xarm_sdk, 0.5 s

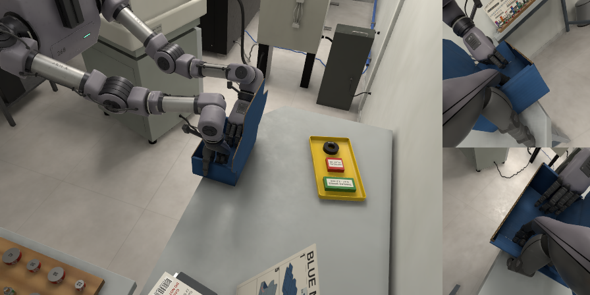R 635 -96 835, 0 -46 -89, -1 89 -46, 37, tips 16 28 124, 23 80 125, 5 82 124, -12 41 61, -27 38 55. L 636 126 815, 2 -3 -100, -3 100 -3, 96, tips 15 12 123, 26 -106 124, 5 -106 125, -16 -106 122, -40 -102 103. Base. Camera 983 -754 1695, -29 64 -71, 91 42 1
right.set_servo_cartesian([635.2, -95.6, 835.4, -152.5, -0.3, -179.2])
right.set_gripper_position(331)
right.move_thumb(16.0, 28.3, 123.6)
right.move_index(23.5, 79.8, 125.5)
right.move_middle(5.0, 81.5, 124.4)
right.move_ring(-11.5, 41.1, 61.2)
right.move_little(-27.2, 37.9, 55.0)
left.set_servo_cartesian([636.0, 126.0, 814.5, -178.0, 0.8, -178.5])
left.set_gripper_position(850)
left.move_thumb(15.1, 12.2, 123.0)
left.move_index(25.9, -105.5, 124.4)
left.move_middle(5.0, -106.2, 125.1)
left.move_ring(-16.1, -106.3, 121.7)
left.move_little(-39.7, -101.8, 103.3)
base.move(0.0, 0.0, 0.0)

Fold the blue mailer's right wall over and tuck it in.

right.set_servo_cartesian([630.2, -91.4, 831.9, -151.4, -0.6, -179.1])
right.set_gripper_position(80)
right.move_thumb(18.0, 55.3, 113.7)
right.move_index(22.3, 67.0, 123.4)
right.move_middle(5.0, 67.9, 121.8)
right.move_ring(-11.4, 40.6, 59.0)
right.move_little(-27.2, 38.1, 54.1)
left.set_servo_cartesian([627.0, 126.4, 798.0, -181.3, -0.7, -178.6])
left.move_thumb(15.3, 12.1, 123.3)
left.move_index(26.4, -105.4, 124.6)
left.move_middle(5.0, -105.8, 127.4)
left.move_ring(-16.3, -106.5, 121.6)
left.move_little(-39.8, -102.1, 103.5)
